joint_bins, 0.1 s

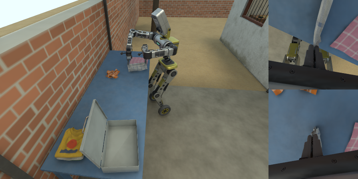R joints 102 22 -112 92 -83 72 78, 470 -76 129, 7 -1 -100, -18 -98 0, 2. L joints 91 7 -98 118 91 -82 100, 249 -33 129, -7 1 -100, -19 -98 0, 2. Torso joints 397. Base. Camera 879 1426 1013, -23 -73 -65, -95 32 -1

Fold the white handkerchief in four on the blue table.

130 129 129 129 130 130 127 0 130 127 131 128 131 126 128 3 128 128 128 128
